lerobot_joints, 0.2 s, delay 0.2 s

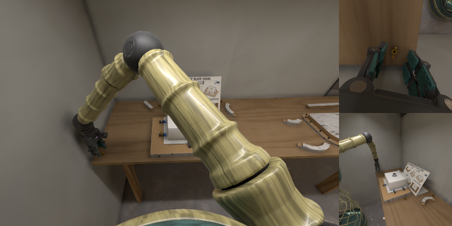R joints 112 -12 37 83 -47 -43 7, 726 201 897, 0 0 -100, -84 54 0, 44. Torso joints 752. Base. Head -19 41. Camera 130 -27 1608, 71 -24 -66, -32 -95 0
{"j1.pos": 112.3, "j2.pos": -11.7, "j3.pos": 36.8, "j4.pos": 82.9, "j5.pos": -46.9, "j6.pos": -42.6, "j7.pos": 6.8, "grip.pos": 39, "t1.pos": 752.1, "forward.pos": 0.0, "left.pos": 0.0, "turn_left.pos": 0.0, "pan.pos": -18.9, "tilt.pos": 41.2}

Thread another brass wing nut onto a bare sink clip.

{"j1.pos": 110.9, "j2.pos": -11.9, "j3.pos": 36.3, "j4.pos": 81.9, "j5.pos": -47.4, "j6.pos": -42.2, "j7.pos": 5.4, "grip.pos": 22, "t1.pos": 752.0, "forward.pos": 0.1, "left.pos": 0.0, "turn_left.pos": 0.0, "pan.pos": -18.8, "tilt.pos": 41.3}
